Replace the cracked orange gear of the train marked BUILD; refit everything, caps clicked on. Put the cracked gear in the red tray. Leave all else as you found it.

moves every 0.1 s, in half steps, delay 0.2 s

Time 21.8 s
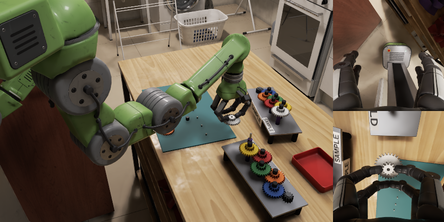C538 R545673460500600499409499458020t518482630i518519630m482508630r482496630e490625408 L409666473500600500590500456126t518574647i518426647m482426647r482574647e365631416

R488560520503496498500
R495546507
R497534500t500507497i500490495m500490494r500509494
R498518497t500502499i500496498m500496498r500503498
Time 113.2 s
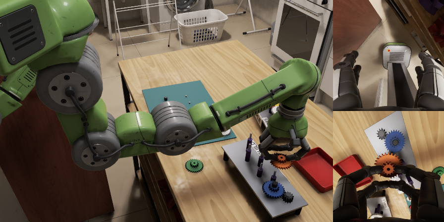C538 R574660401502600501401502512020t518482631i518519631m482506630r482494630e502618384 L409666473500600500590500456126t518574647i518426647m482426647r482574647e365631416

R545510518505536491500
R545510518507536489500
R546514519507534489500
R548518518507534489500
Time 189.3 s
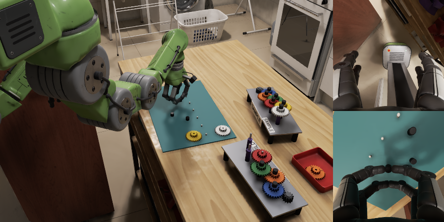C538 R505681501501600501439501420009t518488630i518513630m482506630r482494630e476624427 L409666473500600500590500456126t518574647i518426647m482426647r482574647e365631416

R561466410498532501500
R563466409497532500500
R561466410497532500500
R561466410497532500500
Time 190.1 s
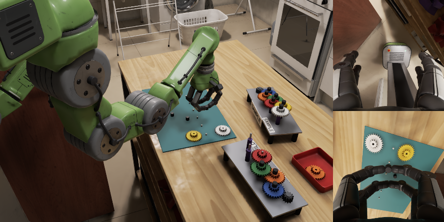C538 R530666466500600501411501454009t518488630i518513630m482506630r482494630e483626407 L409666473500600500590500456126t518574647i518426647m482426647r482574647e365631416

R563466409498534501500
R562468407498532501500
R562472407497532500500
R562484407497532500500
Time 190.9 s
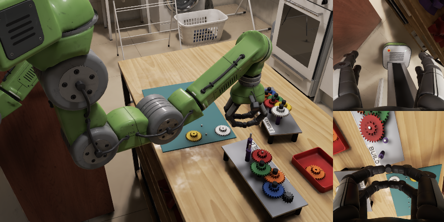C538 R556657428500600500400500499009t518488630i518513630m482506630r482494630e493621393 L409666473500600500590500456126t518574647i518426647m482426647r482574647e365631416

R528514455499516498500
R513506477
hold
R497498500499500498500
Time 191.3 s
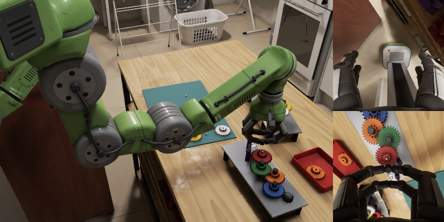C538 R565661416500600501401500514009t518488630i518513630m482506630r482494630e497623389 L409666473500600500590500456126t518574647i518426647m482426647r482574647e365631416

R496498501
R497498500
R498502497
R498506494
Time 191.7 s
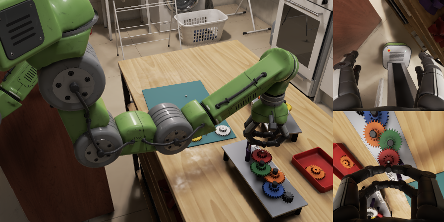C538 R565661416500600500401500515009t518488630i518513630m482506630r482494630e497623389 L409666473500600500590500456126t518574647i518426647m482426647r482574647e365631416

R495508494
R495506494
R495508494
R496508495
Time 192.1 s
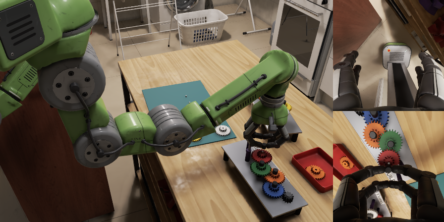C538 R565662415500600500401500515009t518488630i518513630m482506630r482494630e496624389 L409666473500600500590500456126t518574647i518426647m482426647r482574647e365631416

R498510497
R499508498
R497508500
R497508500
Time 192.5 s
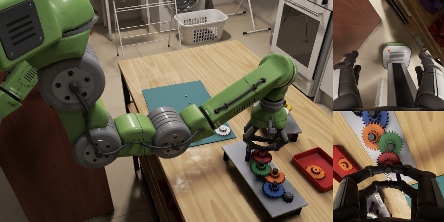C538 R565665414500600500401500515009t518488630i518513630m482506630r482494630e496626388 L409666473500600500590500456126t518574647i518426647m482426647r482574647e365631416

hold
hold
hold
hold
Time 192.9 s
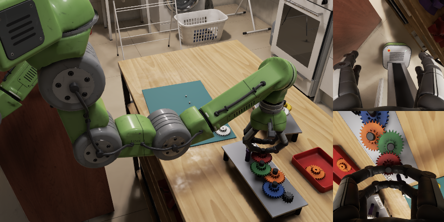C538 R565666414500600500401500515009t518488630i518513630m482506630r482494630e496627388 L409666473500600500590500456126t518574647i518426647m482426647r482574647e365631416

hold
R494498499
hold
hold
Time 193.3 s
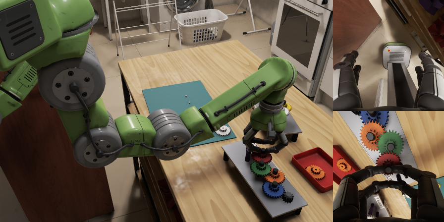C538 R564666414500600500401500515009t518488630i518513630m482506630r482494630e496627388 L409666473500600500590500456126t518574647i518426647m482426647r482574647e365631416

hold
R497504500t500507496i500490495m500491495r500509494
R497510500t500510495i500486493m500487492r500513492
R497512500i500486492r500514491
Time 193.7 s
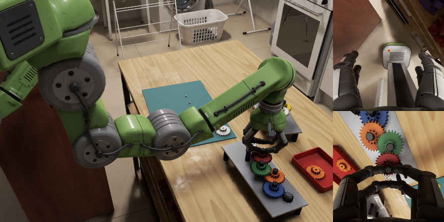C538 R564666414500600500401500515009t518488630i518513630m482506630r482494630e495627388 L409666473500600500590500456126t518574647i518426647m482426647r482574647e365631416

R496514498i500486493m500487492
R496514498
hold
R496504498
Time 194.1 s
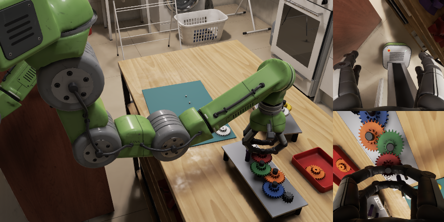C538 R564667414501600500401501515008t518488629i518512629m482505629r482495630e495628388 L409666473500600500590500456126t518574647i518426647m482426647r482574647e365631416

R496496498
R497492500
R496490498
R494490499
hold
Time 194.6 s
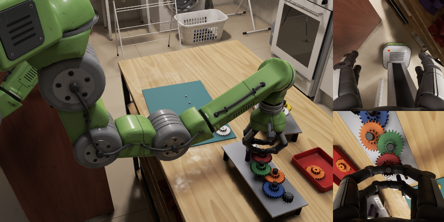C538 R564667414500600500401500514008t518488630i518512630m482505629r482495630e495627388 L409666473500600500590500456126t518574647i518426647m482426647r482574647e365631416

Re497474500
Re497474500
hold
R496496498
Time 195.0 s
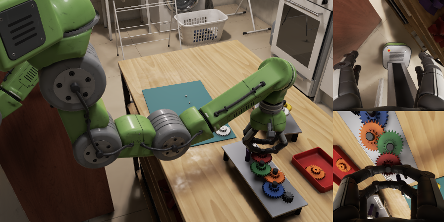C538 R564666414500600500401500514008t518488631i518512630m482505629r482495630e495626388 L409666473500600500590500456126t518574647i518426647m482426647r482574647e365631416

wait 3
Rt500509494i500489493m500489493r500512493
Rt500504498i500495498m500495498r500505498
Rt500499500i500500501m500500501r500500501
Rt500499500i500501500m500502500r500498500
Rt500498499i500502499m500503499r500497499
R497498500t500498499i500502499m500503499r500497499
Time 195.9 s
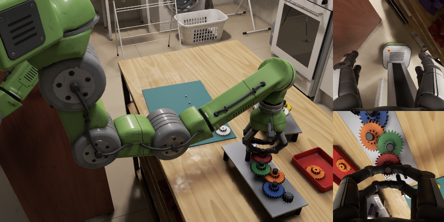C538 R564666414500600500401500515010t518486632i518512631m482506631r482494631e495626388 L409666473500600500590500456126t518574647i518426647m482426647r482574647e365631416

Rt500496500i500504500m500505500r500495500
Rt500493500i500506500m500510500r500489500
Rt500496500i500504500m500509501
Rt500500499
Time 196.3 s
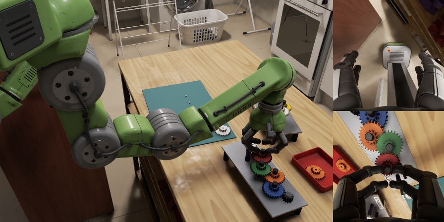C538 R564666414500600500401500515017t518482631i518515631m482511630r482490630e495626388 L409666473500600500590500456126t518574647i518426647m482426647r482574647e365631416

hold
Rr500499501
Rt500501500
R497480500
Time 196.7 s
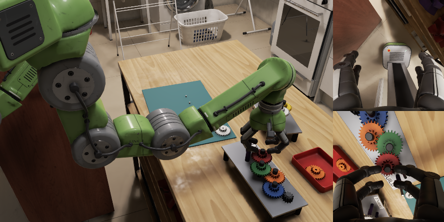C538 R564666414500600500401500515021t518481630i518518631m482518631r482481630e495626388 L409666473500600500590500456126t518574647i518426647m482426647r482574647e365631416

R497460500i500501500m500501500
R487450510500496500500
R473452521500488500500t500498500i500502500m500502500r500499500
R458468534500478500500
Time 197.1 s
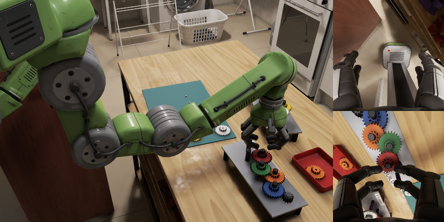C538 R563660415500600500401500514021t518481630i518519631m482519631r482481631e495622389 L409666473500600500590500456126t518574647i518426647m482426647r482574647e365631416

R448486544500468500500
R440496550498464501500t500498500i500502500m500502500r500498500
R437498553498462501500t500499500i500501500m500501500
R436504554501462502500t500497500i500503500m500503500r500497500
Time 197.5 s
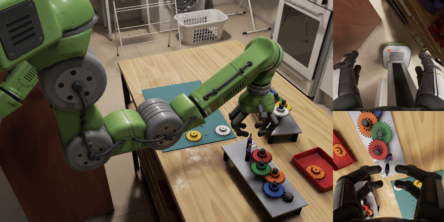C538 R554656424501600500400501493025t518479630i518521631m482521631r482480631e489620391 L409666473500600500590500456126t518574647i518426647m482426647r482574647e365631416

R436512554501464502500t500499500i500501500m500501500r500499500
R437524553501464502500t500497500i500503500m500503500r500497500
R438532554500464500500t500499500i500501500m500501500r500499500
R437542556500462500500t500498500i500502500m500503500r500497500
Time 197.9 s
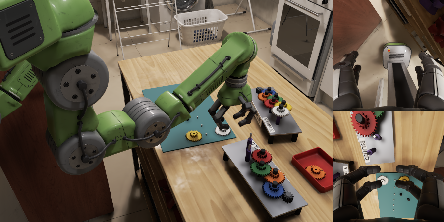C538 R541659435500600500406500467029t518477630i518523631m482523631r482478631e482622393 L409666473500600500590500456126t518574647i518426647m482426647r482574647e365631416

R436546554501462502500m500502500
R436548554501464502500
R437550553501464502500i500501500
R439554551500464500500
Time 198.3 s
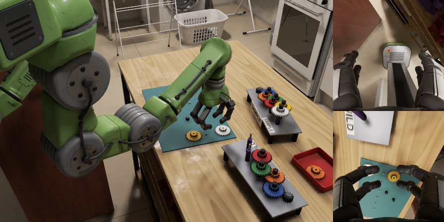C538 R528668447500600499418500443033t518475630i518524631m482525631r482475631e476628395 L409666473500600500590500456126t518574647i518426647m482426647r482574647e365631416

R440554550502466499500
R450544543503472500500
R464532529503480500500
R481518515503488500500
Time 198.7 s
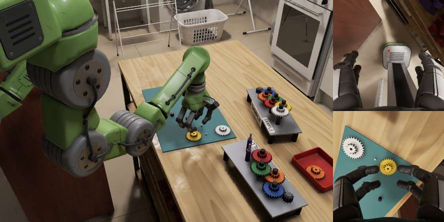C538 R516679457500600499434500425034t518475630i518525631m482525631r482475631e471634397 L409666473500600500590500456126t518574647i518426647m482426647r482574647e365631416

Re495458497
hold
R499498498500500500500
R499498498
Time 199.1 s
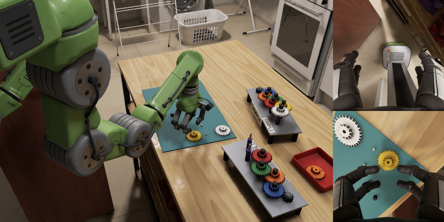C538 R514681460500600500438500422034t518475630i518525631m482525631r482475631e471635397 L409666473500600500590500456126t518574647i518426647m482426647r482574647e365631416

R499500498
R499512498
R499530498500502500500
R499540498
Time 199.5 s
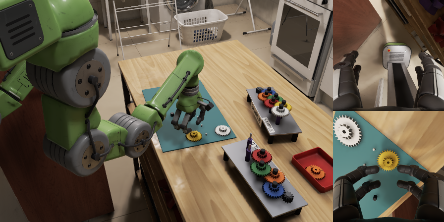C538 R514682460500600500438500422034t518475630i518525631m482525631r482475631e471635397 L409666473500600500590500456126t518574647i518426647m482426647r482574647e365631416

R499540498t500502501i500498500m500498500r500502500
R499528498t500505501i500495500m500495500r500506500
R499514498t500505500i500495500m500495500
Ri500495500m500495500r500506500
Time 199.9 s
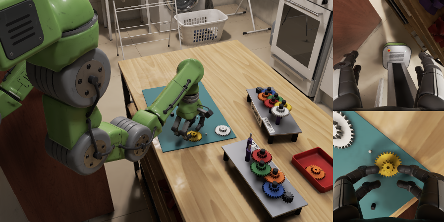C538 R514690460500600500437500422030t518477631i518524631m482524631r482476631e470638397 L409666473500600500590500456126t518574647i518426647m482426647r482574647e365631416

Rt500502500i500495500m500495500r500506500
Rt500499500i500495500m500495500r500506499
Rt500497500i500501500m500495500r500506499
Ri500501500m500495500r500506500
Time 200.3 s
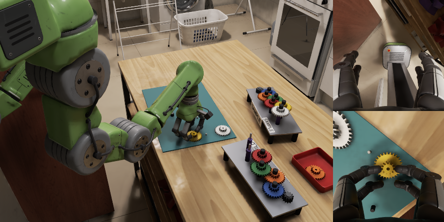C538 R514690460500600500437500422023t518480631i518519631m482518631r482484631e470638397 L409666473500600500590500456126t518574647i518426647m482426647r482574647e365631416

Rm500495500r500505500
Rm500495500r500505500
Rm500495500r500505500
Rm500495500r500505500
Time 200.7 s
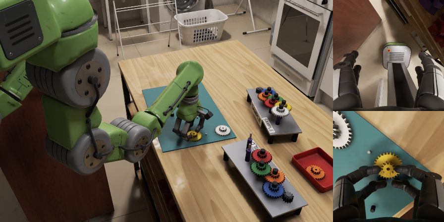C538 R514691460500600500437500422026t518478630i518520630m482512631r482490631e470638397 L409666473500600500590500456126t518574647i518426647m482426647r482574647e365631416

Rm500495500r500505500
Rm500495500
Rt500505499i500496499m500496497r500503497
Rt500509498i500491497m500492494r500508494
Rt500511496i500487494m500489491r500511491
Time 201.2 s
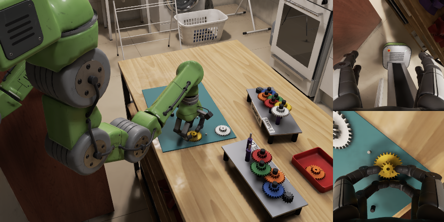C538 R514691460500600500437500422026t518478630i518520630m482507632r482494631e470638397 L409666473500600500590500456126t518574647i518426647m482426647r482574647e365631416

Rt500508497m500490493r500511493
Rt500509496i500487494m500488493r500512493
R499500498
R499488498
R499470498
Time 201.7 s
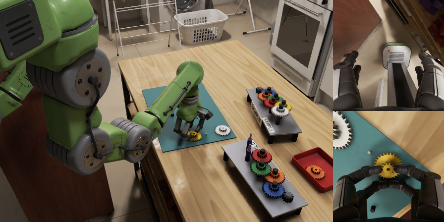C538 R514691460500600500437500422021t518482630i518519630m482506630r482495630e470638397 L409666473500600500590500456126t518574647i518426647m482426647r482574647e365631416

R502452496
R505444491
R515442478500502500500
R530444463
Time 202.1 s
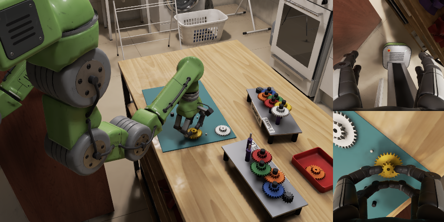C538 R514684459500600500437500422021t518482630i518519630m482506630r482495630e471635397 L409666473500600500590500456126t518574647i518426647m482426647r482574647e365631416

R544444449498502501500
R552442443498504501500
R555444438
R558446435499504498500
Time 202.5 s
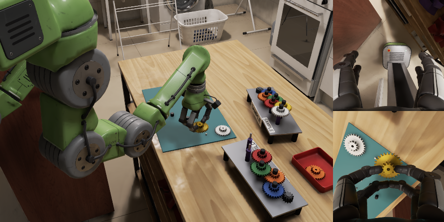C538 R521672451500600500436500423021t518482630i518519630m482506630r482495630e473629394 L409666473500600500590500456126t518574647i518426647m482426647r482574647e365631416

R559452433
R560456431
R559468430498504501500
R557478434
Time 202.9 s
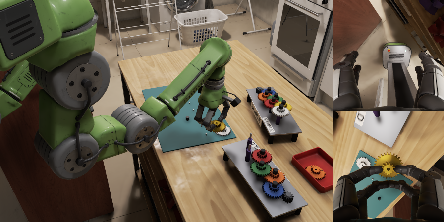C538 R534662438500600501434501424021t518482630i518519630m482506630r482495630e477622391 L409666473500600500590500456126t518574647i518426647m482426647r482574647e365631416

R546486445
R533490461499502498500
R518494478
hold
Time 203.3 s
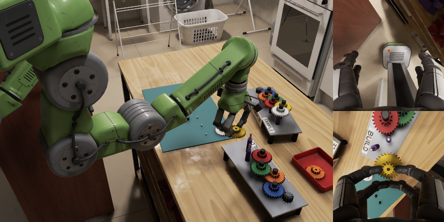C538 R545658426499600500433500426021t518482630i518519630m482506630r482495630e482619389 L409666473500600500590500456126t518574647i518426647m482426647r482574647e365631416

hold
hold
R499500498
R502502496499502498500
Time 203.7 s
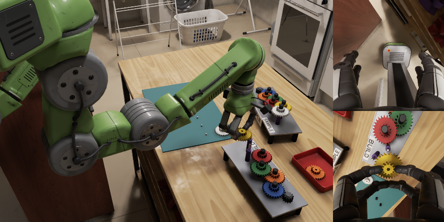C538 R546657424500600500433500426021t518482630i518519630m482506630r482495630e482618388 L409666473500600500590500456126t518574647i518426647m482426647r482574647e365631416

R505502493500504500500
R507502492500504500500
R505502491502504499500
R507502492502504499500
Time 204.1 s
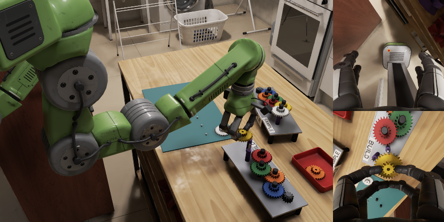C538 R547658423500600500431500427021t518482630i518519630m482506630r482495630e483619388 L409666473500600500590500456126t518574647i518426647m482426647r482574647e365631416

R507502492500504500500
R507502492500504500500
R507502492500504500500
R507502492500504500500
